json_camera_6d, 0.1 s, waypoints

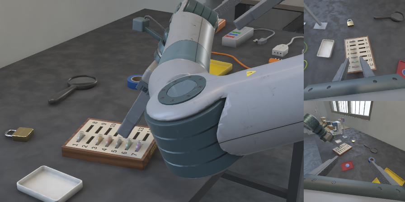R 183 -201 1193, -80 59 -6, -29 -31 91, 128. L -46 48 1002, -46 72 52, 31 -42 86, 43. Camera 552, -1 -90 -43
{"right": {"position": [0.183, -0.201, 1.193], "rotation": [-0.521, -0.743, -0.420, -0.291, -0.308, 0.906], "gripper": 0.128}, "left": {"position": [-0.046, 0.048, 1.002], "rotation": [-0.830, -0.557, 0.030, 0.309, -0.415, 0.856], "gripper": 0.043}}

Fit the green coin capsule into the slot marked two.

{"right": {"position": [0.183, -0.201, 1.192], "rotation": [-0.521, -0.742, -0.422, -0.291, -0.310, 0.905], "gripper": 0.128}, "left": {"position": [-0.049, 0.064, 1.010], "rotation": [-0.834, -0.552, 0.027, 0.305, -0.420, 0.855], "gripper": 0.043}}
